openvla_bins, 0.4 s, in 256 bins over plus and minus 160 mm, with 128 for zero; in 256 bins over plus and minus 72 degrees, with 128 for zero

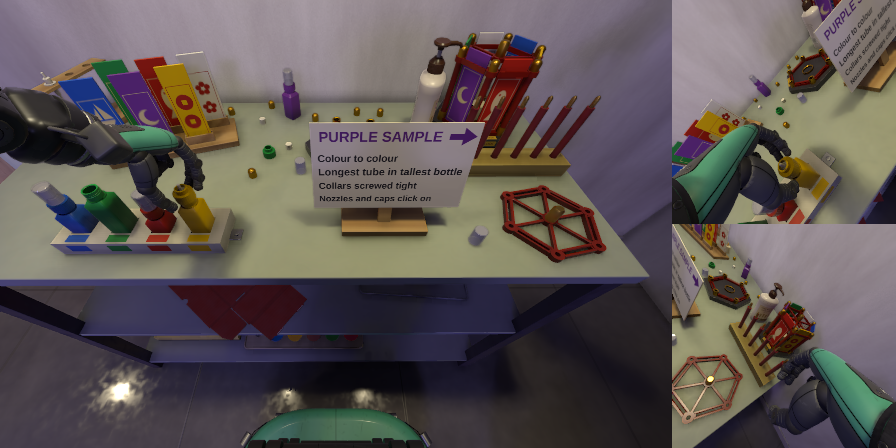R 526 -187 359, 0 62 78, -49 -68 54, 38, tips 15 20 124, 23 73 125, 6 73 125, -10 40 66, -21 39 60. L -241 -49 422, 0 61 79, -33 75 -58, 35, tips 15 -22 125, 24 -72 125, 6 -72 125, -10 -41 65, -22 -39 58. Base. Head 0 40. Camera 1219, 0 -61 -79

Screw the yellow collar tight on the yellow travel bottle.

128 128 128 128 128 128 102 128 128 128 128 128 128 128 128 128 128 128 128 128 128 128 128 128 128 128 87 74 93 128 128 128 128 128 128 128 128 128 128 128 128 128 128 128 128 128 128 128 128
